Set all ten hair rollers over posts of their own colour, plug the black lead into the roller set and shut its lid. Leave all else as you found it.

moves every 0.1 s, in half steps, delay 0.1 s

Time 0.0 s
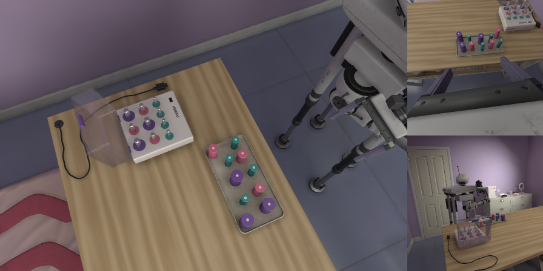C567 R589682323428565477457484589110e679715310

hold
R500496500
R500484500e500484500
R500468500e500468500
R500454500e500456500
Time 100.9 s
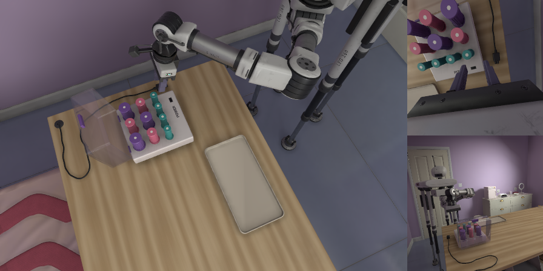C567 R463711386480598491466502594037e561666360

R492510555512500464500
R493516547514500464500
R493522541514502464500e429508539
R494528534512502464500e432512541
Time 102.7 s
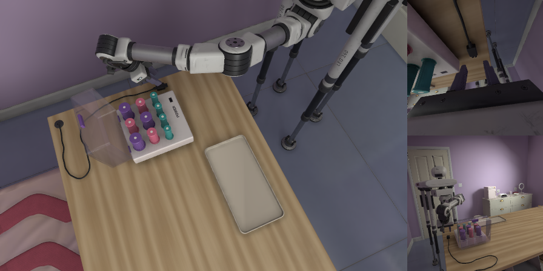C567 R459729402548587515470500595037e521675384

R500528498e500496502
R500542498e500504500
R501548498
R501546498
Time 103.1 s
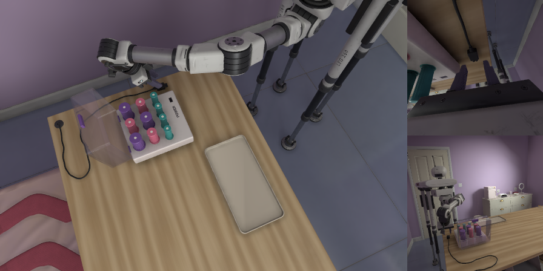C567 R459734402548587515470500595037e521674384

R500536498
R500522500
R500510500
R500502500
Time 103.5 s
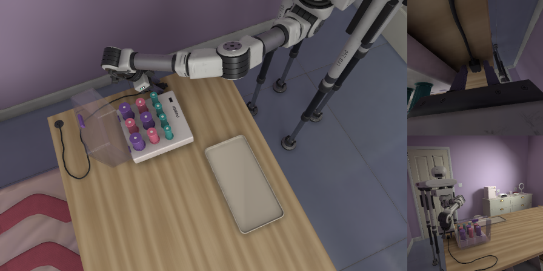C567 R459741402548586515470500595037e520678383

hold
R500500500500498500463
hold
hold
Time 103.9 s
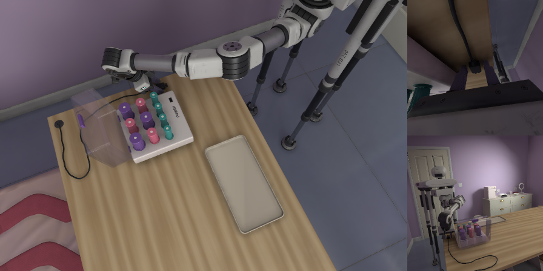C567 R459742402548587516469500595037e520678383

hold
hold
R500502500
hold
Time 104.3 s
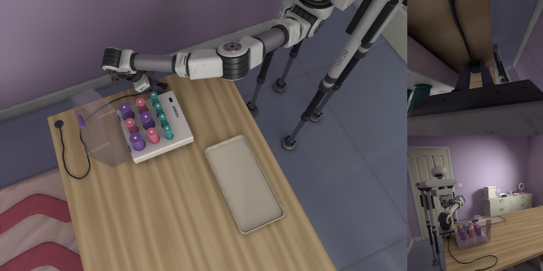C567 R459742402548587516469500595023e520678383

hold
R507488504
R518476508
R548470520499500502500
R577474531497496507500
R595480537496494509500
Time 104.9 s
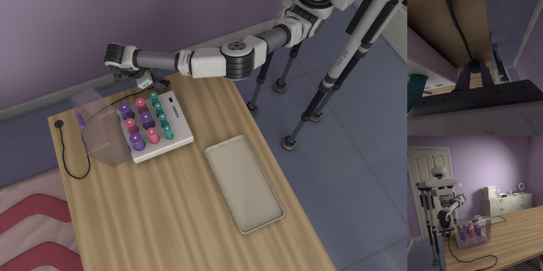C567 R463738404547587515469500595023e524674380

R601486538496492511500
R601490526495492512500e594472447
R596488508493490514500e601496441
R574488484488486519500e597504448
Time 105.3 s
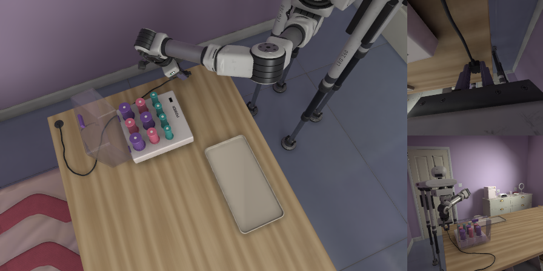C567 R483734411539591514464501593023e543665369

R549490464485482524500e593506458
R530490446482482527500e588510465
R524488435482482527500e588502473
R522488427482480527500e589512475
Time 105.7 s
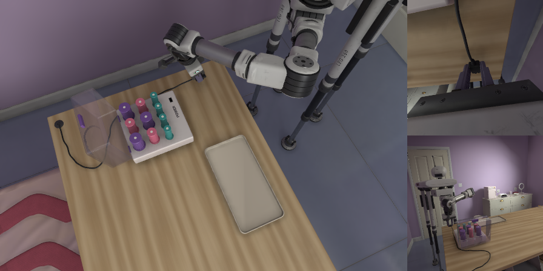C567 R495732405521597507453503588023e563666360

R521486423480480527500e590514479
R520488421480480527500e589508487
R519486424480482527500
R518486428482482527500
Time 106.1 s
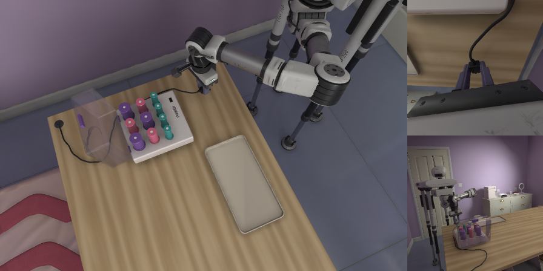C567 R500729389501600495440505580023e582668356

R513484433482482527500
R502484446480484527500
R489484463478488530500
R477484481476496530500
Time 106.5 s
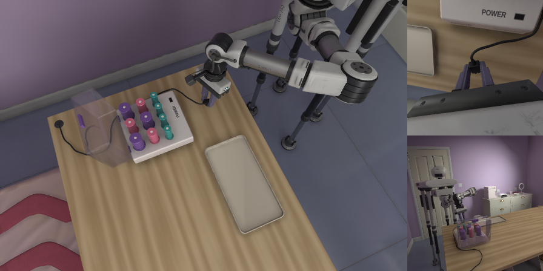C567 R502726375483597481430502572023e597666357

R470486493476504528500
R462486503475508526500e497510495
R457484510475508526500e484536483
R452484515474508529500e474530486
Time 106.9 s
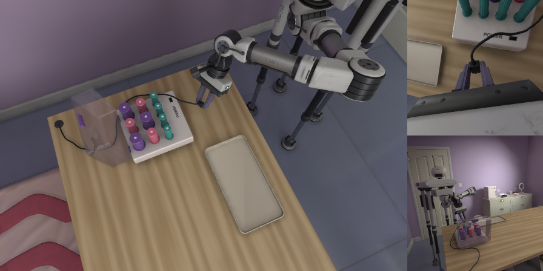C567 R496723373464587465430500572023e600666357

R451484518474508529500e470512493
R451484520474508529500
R449484520476510528500
R447488521481520523500
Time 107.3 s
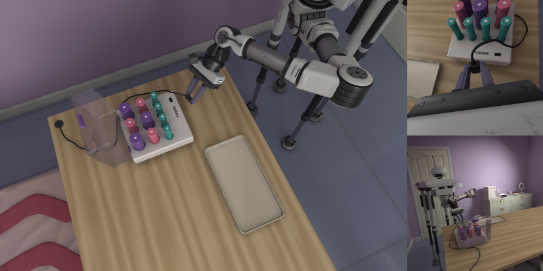C567 R486719376446570453434500575023e593670355

R444492525488530517500
R446496523491534514500
R448498523493532514500
R461498517494524510500e499518494
